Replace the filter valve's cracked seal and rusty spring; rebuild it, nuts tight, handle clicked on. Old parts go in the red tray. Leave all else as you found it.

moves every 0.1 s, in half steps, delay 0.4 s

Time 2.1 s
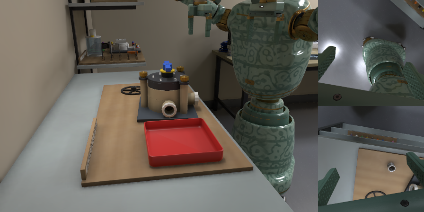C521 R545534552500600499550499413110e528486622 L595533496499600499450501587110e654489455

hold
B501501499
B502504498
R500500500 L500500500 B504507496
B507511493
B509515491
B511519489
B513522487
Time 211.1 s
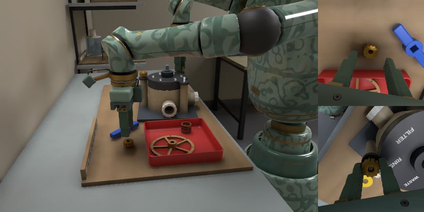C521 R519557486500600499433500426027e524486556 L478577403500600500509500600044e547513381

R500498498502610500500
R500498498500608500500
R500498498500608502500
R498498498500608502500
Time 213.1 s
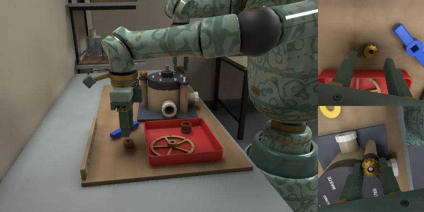C521 R519557485500600500600500497027e522507557 L478577403500600500509500600044e547513381

R500498502500500500511
hold
hold
hold
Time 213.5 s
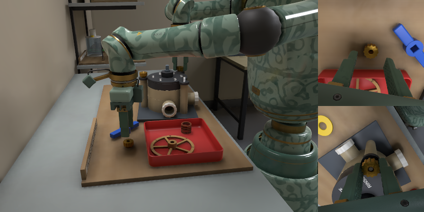C521 R519557485500600500595500468027e522509557 L478577403500600500509500600044e547513381

R502498500500490500500
R502498500500452500500
R500500500500414500500
R500500500500396500500
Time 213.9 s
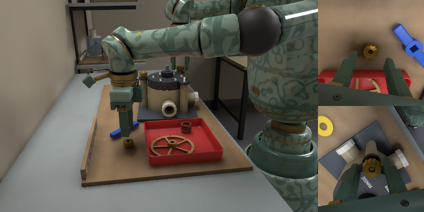C521 R519557486500600500595500468038e522509557 L478577403500600500509500600044e547513381

R502498502500392500500
R502498502500392500500
R502498500500392500500
R500498500500392500500
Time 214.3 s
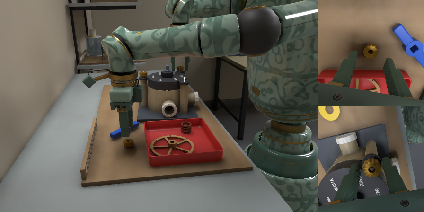C521 R518557486500600500598500522038e522505557 L478577403500600500509500600044e547513381

R500500500500390500500
R502500500500390500500
R502498500500392500500
R502498500500392500500
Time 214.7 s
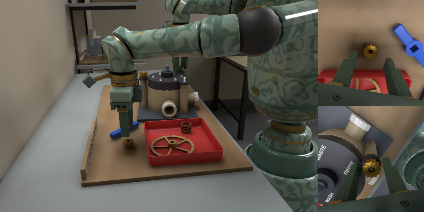C521 R519557486500600500559500581038e522501557 L478577403500600500509500600044e547513381

R500498500498392500500
R500498502500392498500
R500498502500392500500
R502500500500392500500
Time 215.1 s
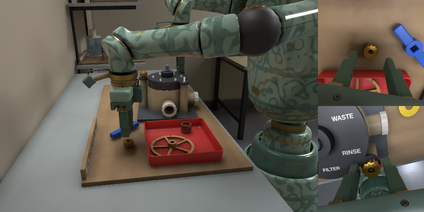C521 R519557485500600501481499598038e522495557 L478577403500600500509500600044e547513381

R502500500500392500500
R500498500500392498500
R502498500500392498500
R502498500500392500500
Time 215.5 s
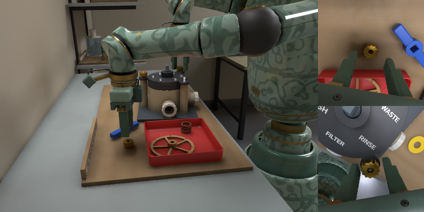C521 R519557486500600500410500544038e523490556 L478577403500600500509500600044e547513381

R500498500500390500500
R502500502500390498500
R502500502500392498500
R502498500500392500500
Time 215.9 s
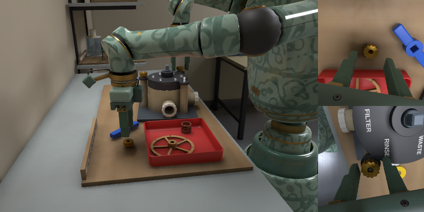C521 R519557485500600500407500464038e524486555 L478577403500600500509500600044e547513381

R500498500500392500500
R500498500500392500500
R502498500500392498500
R502500500500390498500
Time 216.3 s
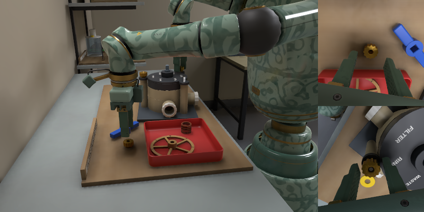C521 R519557486500600500454500411038e524484555 L478577403500600500509500600044e547513381

R500500500500398500500
R500498500500438500500
R502498502500478500500
hold
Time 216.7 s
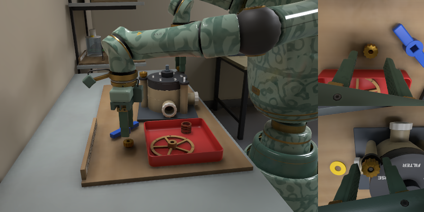C521 R519557485500600500533500406038e525481554 L478577403500600500509500600044e547513381

hold
R500500500500502500462
hold
hold
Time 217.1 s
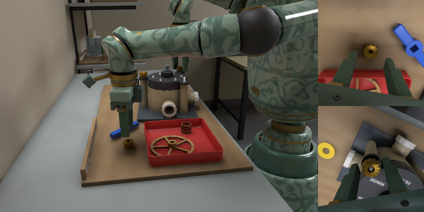C521 R519557485500600500567500426038e525480554 L478577403500600500509500600044e547513381

hold
R500498500500508500500
R500498500500544500500
R500500500500586500500
